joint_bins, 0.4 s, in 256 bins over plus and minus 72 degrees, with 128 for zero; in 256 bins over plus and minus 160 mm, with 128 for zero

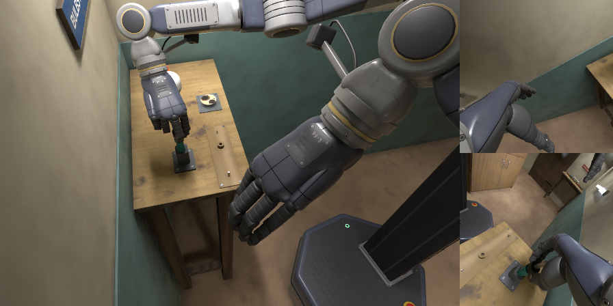R joints 43 66 -51 32 81 -99 -107, 544 -369 121, 1 0 -100, -3 100 0, 17, tips 14 29 125, 24 59 125, 7 62 125, -10 43 56, -22 42 51. L joints 6 82 -78 93 45 -98 79, 492 -50 274, 0 0 -100, -100 0 0, 96, tips 15 12 123, 21 -106 124, 4 -106 125, -13 -107 122, -28 -104 102. Torso joints 692. Base. Camera 628 101 619, -26 -57 -78, -91 42 0

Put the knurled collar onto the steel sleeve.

151 107 128 174 116 156 195 4 128 128 128 128 128 128 128 128 128 128 128 128 128 128 128 128 128 128 128 128 128 128 255 128 128 128 128 128 128 128 128 128 128 128 128 128 128 128 127 128 128 128
